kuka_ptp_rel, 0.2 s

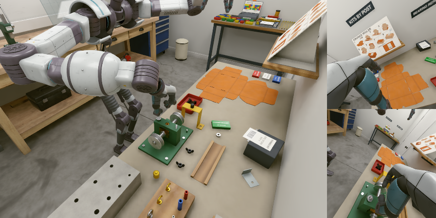R joints 99 79 -77 97 120 -70 -64, 627 -454 160, 1 0 -100, 25 97 1, 14, tips 24 34 133, 26 82 135, 9 54 92. L joints 110 43 -48 115 68 -112 57, 658 164 462, 0 0 -100, -100 0 0, 119, tips 22 14 152, 30 -130 154, 6 -130 154. Torso joints 480. Base. Camera 876 -1007 656, -32 71 -63, 91 42 0

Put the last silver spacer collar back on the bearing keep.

R: PTP_REL {A1 1.33, A2 -2.67, A3 -0.91, A4 -1.13, A5 -3.82, A6 4.35, A7 9.17}
R: GRIP(12.5)
R: SET_thumb({thumb_x -0.3, thumb_y 1.7, thumb_z -0.2})
R: SET_index({index_x 0.1, index_y -1.2, index_z -0.2})
R: SET_middle({middle_x 0.0, middle_y -0.6, middle_z 0.1})
L: PTP_REL {A1 0.07, A2 0.06, A3 0.09, A4 0.08, A5 0.08, A6 -0.05, A7 0.02}
